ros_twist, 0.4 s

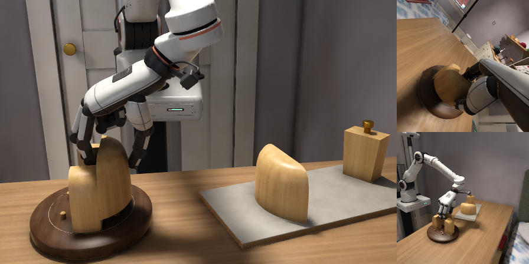R 644 6 125, -15 -9 -98, 10 -99 8, 45, tips 21 32 177, 34 98 178, 9 99 178, -15 61 79, -31 60 72. Camera 1398 149 449, -94 2 -34, 2 100 -1

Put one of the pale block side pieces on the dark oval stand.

twist: {linear: {x: -0.001, y: 0.000, z: -0.032}, angular: {x: 0.00, y: 0.00, z: 0.00}}
gripper: {position: 0.030}
thumb: {thumb_x: 0.000, thumb_y: 0.000, thumb_z: 0.000}
index: {index_x: 0.000, index_y: 0.000, index_z: 0.000}
middle: {middle_x: 0.000, middle_y: 0.000, middle_z: 0.000}
ring: {ring_x: 0.000, ring_y: 0.000, ring_z: 0.000}
little: {little_x: 0.000, little_y: 0.000, little_z: 0.000}
